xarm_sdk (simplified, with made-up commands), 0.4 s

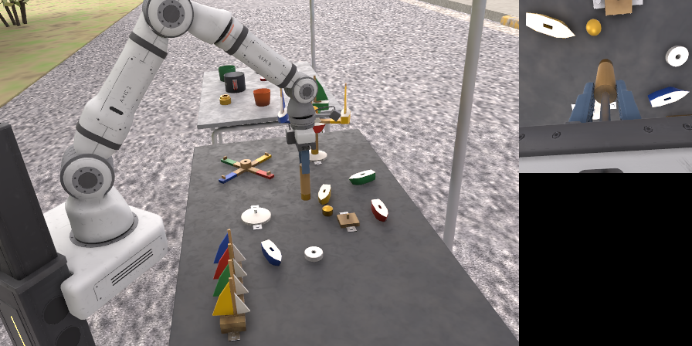R 492 -331 178, 1 0 -100, -79 -62 0, 26. Base. Camera -477 -873 737, 72 52 -46, 54 -83 -9
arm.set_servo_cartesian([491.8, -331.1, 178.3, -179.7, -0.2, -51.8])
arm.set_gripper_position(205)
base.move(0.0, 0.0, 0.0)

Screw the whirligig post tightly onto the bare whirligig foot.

arm.set_servo_cartesian([457.6, -240.5, 175.2, -179.8, -0.3, -44.9])
arm.set_gripper_position(0)
base.move(0.1, 0.0, 0.0)
